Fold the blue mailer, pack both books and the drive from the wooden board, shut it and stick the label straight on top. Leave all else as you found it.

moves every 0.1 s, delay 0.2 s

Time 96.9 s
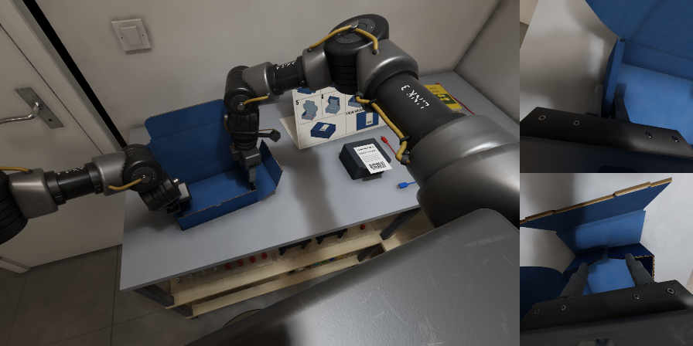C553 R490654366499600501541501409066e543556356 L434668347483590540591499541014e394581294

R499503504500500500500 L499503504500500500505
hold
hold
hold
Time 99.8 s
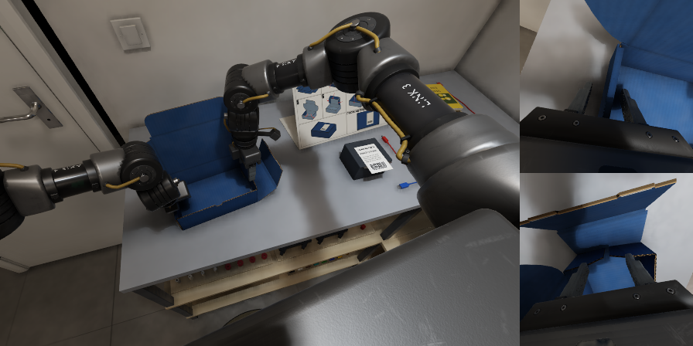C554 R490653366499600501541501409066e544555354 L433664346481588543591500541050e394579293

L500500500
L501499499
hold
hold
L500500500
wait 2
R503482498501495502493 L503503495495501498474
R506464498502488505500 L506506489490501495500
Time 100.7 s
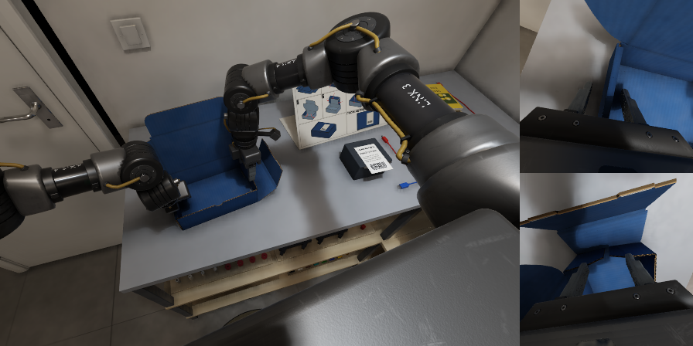C554 R490653366499600501541501409066e544555354 L434664346481588543591500541050e394579293

R508452501506474510500 L508507484486501493500
R511455504509463514500 L509507481485500493500e501495502
R515463510513456517500 L508508485488500495500e504494504
R521473517515456518500 L505509491492500497500e505495504
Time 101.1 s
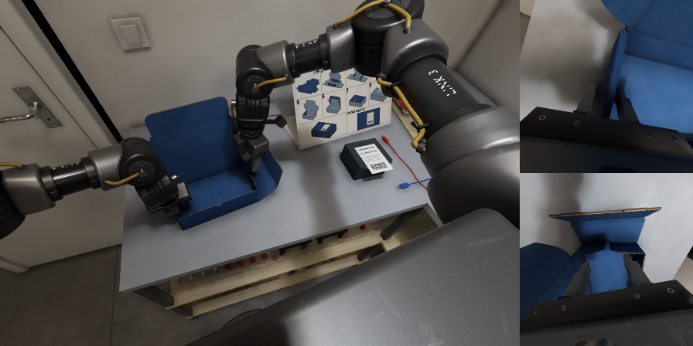C554 R493640366490599505560511421059e553548355 L436666341487594530592500540027e395579293

R531486527519457519500 L502508495
R538496534521458520500 L500503499499500499476
R543503536522459520500e579524474 L500501499500500500500
R542507534522461520500e563525474
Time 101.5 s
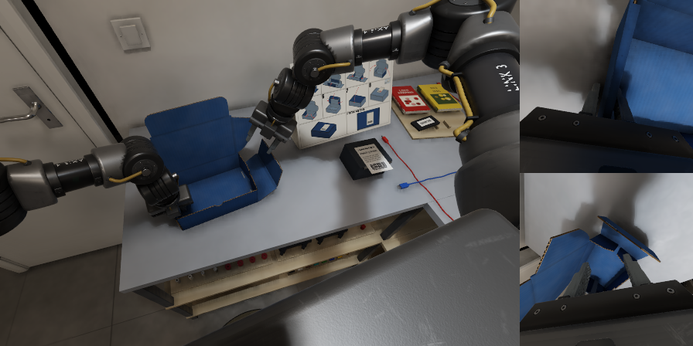C554 R502631373461591512587541472059e581544352 L437669338491597521592500540024e396578294

R532518526519473521500e546532477 L500500500e501501500
R522534517515488523500e533543481 Le501499500
R511551508510502524500
R505556502507509523500
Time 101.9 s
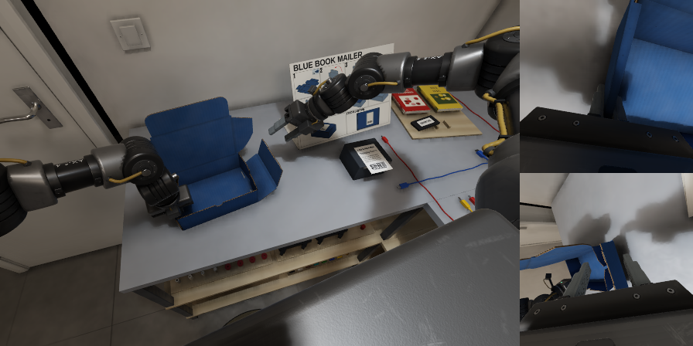C554 R516635385433573512573564524059e606554343 L437669338491597521592500540009e395578294

R503542499504509516500
R501519499502505508500
hold
hold
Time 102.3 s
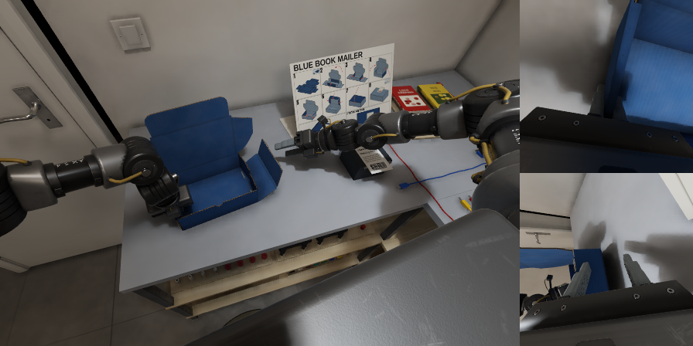C554 R518652386418552523557578525059e611574337 L437669338491597521592500540009e395578294

hold
R500501499
hold
R501500498
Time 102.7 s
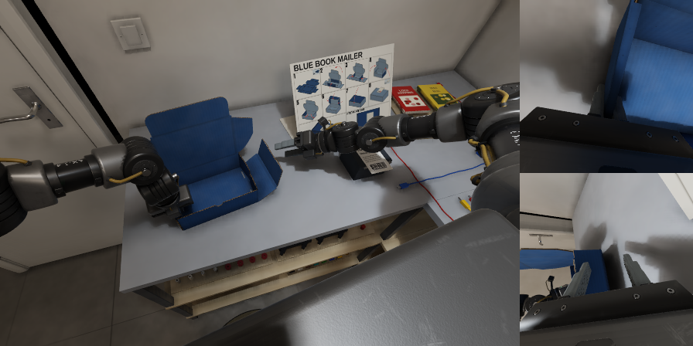C554 R518653386418551524556579525059e612575337 L437669338491597521592500540009e396578294

R501499497
hold
hold
hold
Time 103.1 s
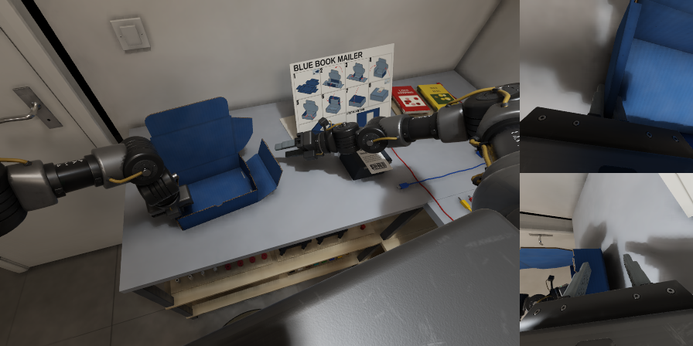C554 R518653386418551524556579525059e612575336 L437669338491597521592500540009e396578294

R483505495
R467509488
R455510482499499500500
R457507482e475510512
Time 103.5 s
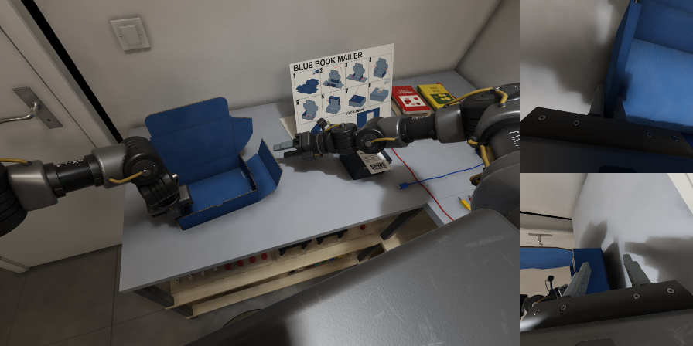C554 R515654384418551524556579525059e611576337 L437669338491597521592500540009e396578294

R461502483
R468498485500501500503
R472493487
R476491489500500499505
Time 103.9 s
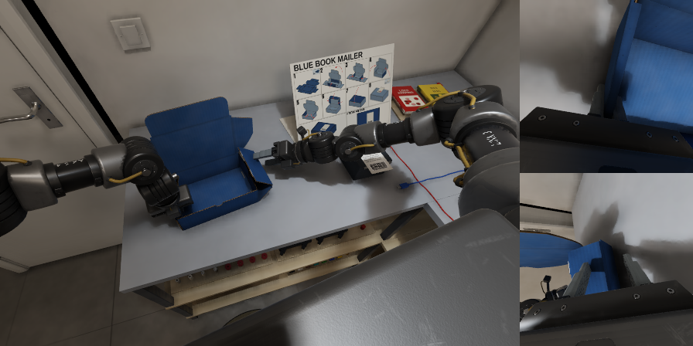C554 R499655378417551523556579525060e602580341 L437669338491597521592500540009e396578294

R479491490501499498500
R481492491502499495500
R483496492504500490500
R483500493507500484500e474484515
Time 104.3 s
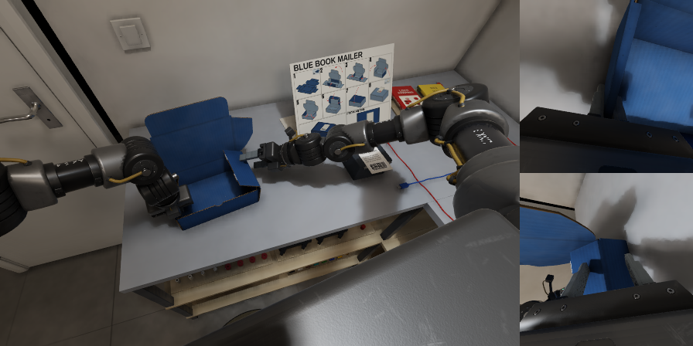C554 R490652374418552524557578525065e597580343 L437669338491597521592500540009e396578294

R486509494510500477500e461479519
R489516495513500470493e449480520
R494520497514500468500e439481518
R499522499514499468485e435485514
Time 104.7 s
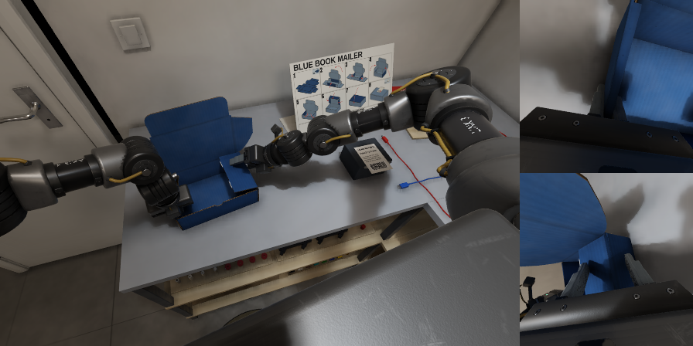C554 R484654371432567530574560532065e588575349 L437669338491597521592500540009e396578294

R502521498510499471500
R504521496505499474490
R506517495501499477500
R506514495499499481490
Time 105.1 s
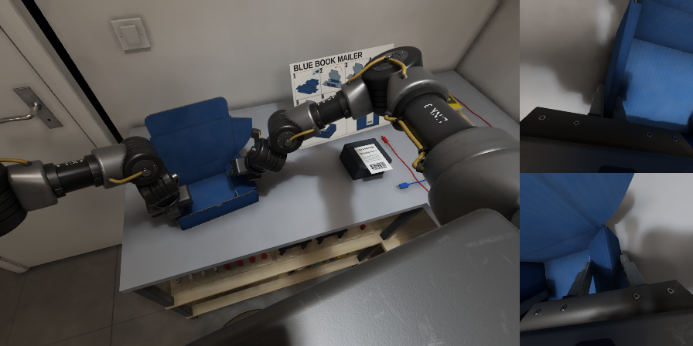C554 R484661371463583542590520540044e565569354 L437669338491597521592500540009e396578294

R508509498499500488490
R508506499499500495490
R509506501498500499490
R507505500498500500490
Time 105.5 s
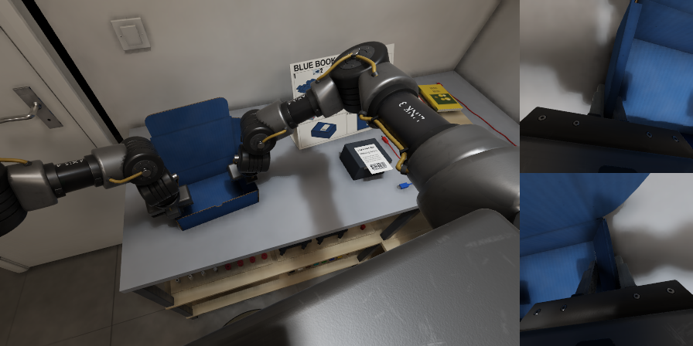C554 R486664370481588543591500540027e550567354 L437669338491597521592500540009e396578294

R506505501499500499490
R503504500499500499491
R503503500499500499492
R501502499
